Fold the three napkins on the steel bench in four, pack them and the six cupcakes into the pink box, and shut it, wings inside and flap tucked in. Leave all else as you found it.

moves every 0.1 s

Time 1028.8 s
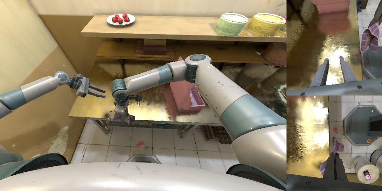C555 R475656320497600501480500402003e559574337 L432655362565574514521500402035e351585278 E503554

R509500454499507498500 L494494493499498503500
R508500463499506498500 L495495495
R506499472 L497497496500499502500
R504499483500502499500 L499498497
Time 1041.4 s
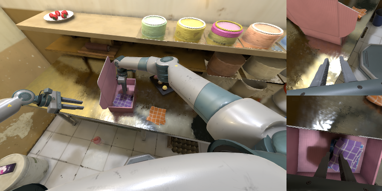C555 R464674382500599485496485401028e532581346 L400654338557577530546500411035e343582237 E488554

R503471481507500500504
R503470477506500500500
R502471477506500500500e519479509
R502476480505500500500
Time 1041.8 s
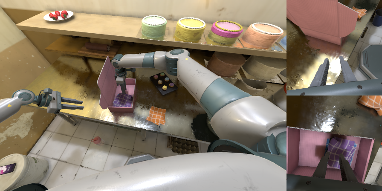C555 R465665376500600493496493400032e542574350 L400653338557576530546500411035e343582237 E488554

R501481484504500500500
R502489489
hold
hold
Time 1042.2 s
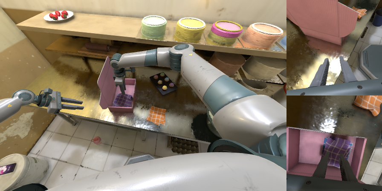C555 R465660372500600497496497400032e545571352 L400654338557577530546500411035e343582237 E488554

hold
R510497497500500501504 L505501490499500501500
R519494494501501502507 L508503481499499503500
R530491491501501503500 L511506469498499505500
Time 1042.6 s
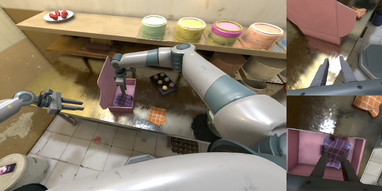C555 R467660371499600497496497400039e549570352 L401654336556577529546500411035e343582235 E488554

R537490489502502504500 L514507462497498506500
R543489488502502504500e549492503 L517509457497498506500
R546490487502502504505 L519511456496498507500
R546490487501502504500 L521511458496498507500
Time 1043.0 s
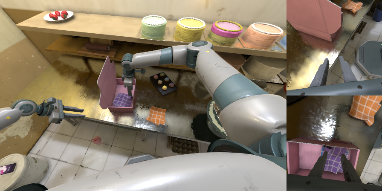C555 R480656368494600500493500400044e565567354 L406658323550582528549500413035e340578229 E488554

R546493486501502505500 L525511464496499507500
R546496488501502505500 L529511470496498506500
R545499488500502505505 L535511477496499506503
R546501489500503505500 L542511481496498506500
